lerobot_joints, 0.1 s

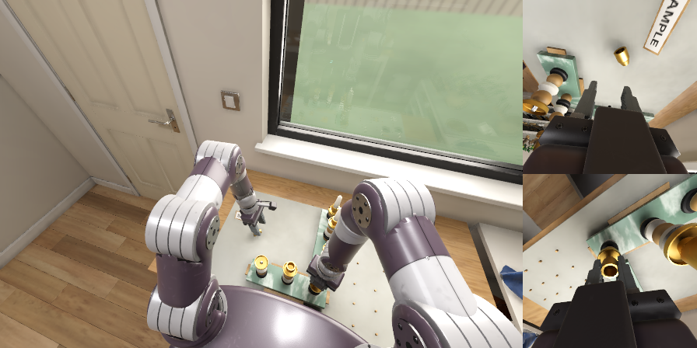R joints -25 18 50 112 -54 0 -82, 280 -87 135, 0 0 -100, 33 94 0, 29. L joints 7 30 52 79 37 28 47, 418 169 120, -2 -28 -96, 100 -4 -1, 46. Torso joints 809. Base. Camera 17 26 904, 64 22 -74, 32 -95 0
{"right_j1.pos": -24.8, "right_j2.pos": 17.8, "right_j3.pos": 50.3, "right_j4.pos": 112.1, "right_j5.pos": -53.9, "right_j6.pos": -0.1, "right_j7.pos": -82.0, "right_grip.pos": 31, "left_j1.pos": 6.7, "left_j2.pos": 29.9, "left_j3.pos": 51.5, "left_j4.pos": 79.1, "left_j5.pos": 36.9, "left_j6.pos": 27.6, "left_j7.pos": 47.2, "left_grip.pos": 49, "t1.pos": 808.6, "forward.pos": 0.0, "left.pos": 0.0, "turn_left.pos": 0.0}

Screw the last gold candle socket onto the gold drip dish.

{"right_j1.pos": -24.9, "right_j2.pos": 18.1, "right_j3.pos": 50.1, "right_j4.pos": 112.0, "right_j5.pos": -53.9, "right_j6.pos": 0.0, "right_j7.pos": -81.9, "right_grip.pos": 1, "left_j1.pos": 15.7, "left_j2.pos": 31.3, "left_j3.pos": 60.7, "left_j4.pos": 71.1, "left_j5.pos": 61.3, "left_j6.pos": 34.3, "left_j7.pos": 31.5, "left_grip.pos": 49, "t1.pos": 808.5, "forward.pos": 0.1, "left.pos": 0.0, "turn_left.pos": 0.0}
